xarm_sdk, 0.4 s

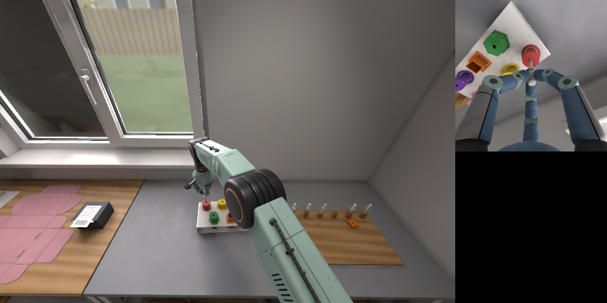R 595 338 177, 1 1 -100, 90 43 2, 7, tips 0 -11 146, 11 6 147, -9 6 147. Base. Camera 57 213 799, 81 3 -58, 4 -100 0
arm.set_servo_cartesian([595.3, 338.3, 176.9, 179.0, -0.2, 115.3])
arm.set_gripper_position(42)
arm.move_thumb(0.0, -11.4, 146.3)
arm.move_index(10.5, 6.0, 146.8)
arm.move_middle(-9.5, 5.5, 146.6)
base.move(0.0, 0.0, 0.0)

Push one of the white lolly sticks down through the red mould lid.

arm.set_servo_cartesian([595.7, 337.6, 137.5, 178.9, -0.2, 115.3])
arm.set_gripper_position(0)
arm.move_thumb(0.0, -3.6, 142.4)
arm.move_index(-0.5, -1.0, 139.8)
arm.move_middle(0.6, -0.2, 140.9)
base.move(0.1, 0.0, 0.0)
